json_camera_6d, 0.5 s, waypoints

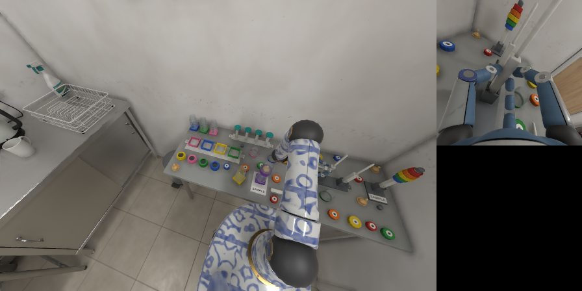R 560 126 748, 95 30 -10, -30 76 -57, 19, tips 0 -23 147, 11 9 146, -13 9 145. Base. Camera 1592, 0 -59 -80
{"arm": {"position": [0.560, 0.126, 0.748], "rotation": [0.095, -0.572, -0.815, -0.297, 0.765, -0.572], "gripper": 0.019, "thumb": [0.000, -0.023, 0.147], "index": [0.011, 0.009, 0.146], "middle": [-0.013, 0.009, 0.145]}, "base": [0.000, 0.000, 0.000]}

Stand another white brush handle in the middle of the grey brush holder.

{"arm": {"position": [0.560, 0.135, 0.761], "rotation": [0.096, -0.573, -0.814, -0.289, 0.766, -0.574], "gripper": 0.004, "thumb": [0.000, -0.017, 0.144], "index": [0.008, 0.004, 0.144], "middle": [-0.012, 0.005, 0.144]}, "base": [0.000, 0.000, 0.000]}
